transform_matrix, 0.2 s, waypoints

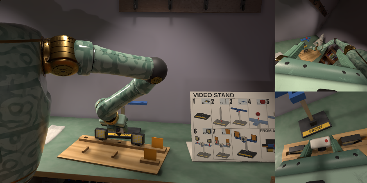R 398 -450 84, 63 -34 -70, -47 -88 1, 53. L 406 82 487, 3 -99 -10, -92 -7 39, 110. Camera -889 -308 626, 95 -17 -27, -17 -99 1
right matrix: 0.620 -0.466 0.631 0.398 -0.319 -0.885 -0.340 -0.450 0.717 0.009 -0.697 0.084; gripper: 0.053
left matrix: 0.390 -0.920 0.033 0.406 -0.075 -0.068 -0.995 0.082 0.918 0.386 -0.096 0.487; gripper: 0.110

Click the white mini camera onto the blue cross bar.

right matrix: 0.622 -0.453 0.639 0.406 -0.312 -0.892 -0.328 -0.453 0.718 0.005 -0.696 0.137; gripper: 0.043
left matrix: 0.391 -0.920 0.034 0.407 -0.076 -0.068 -0.995 0.082 0.917 0.386 -0.096 0.486
